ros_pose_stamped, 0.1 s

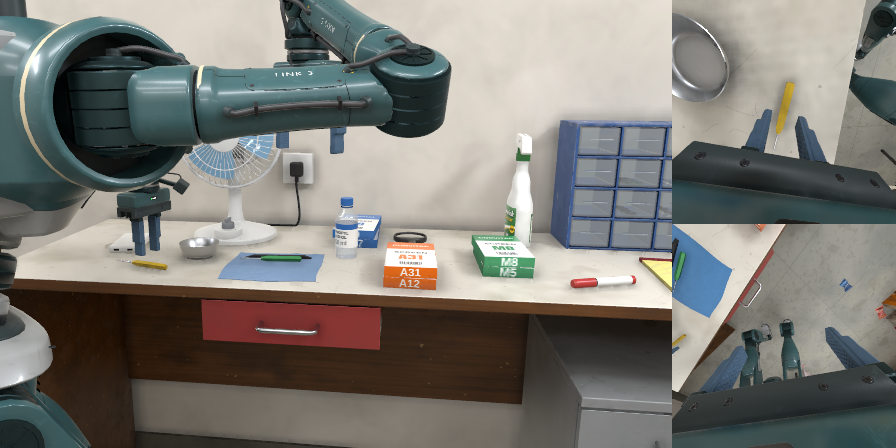R 380 -172 395, 0 0 -100, 0 -100 0, 110. L 342 279 151, 0 0 -100, -94 -35 0, 34. Base. Camera -247 -827 469, 71 67 -22, 69 -72 1
right_pose: {position: {x: 0.3797, y: -0.1716, z: 0.3946}, orientation: {x: 1.000, y: 0.000, z: 0.000, w: 0.000}}
right_gripper: {position: 0.1100}
left_pose: {position: {x: 0.3419, y: 0.2792, z: 0.1513}, orientation: {x: 0.821, y: -0.571, z: 0.000, w: 0.001}}
left_gripper: {position: 0.0340}
base: {forward: 0.0000, left: 0.0000, turn_left: 0.000}

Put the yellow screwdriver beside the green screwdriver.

left_pose: {position: {x: 0.3429, y: 0.2794, z: 0.1337}, orientation: {x: 0.821, y: -0.571, z: 0.001, w: 0.001}}
base: {forward: 0.0001, left: -0.0002, turn_left: 0.000}
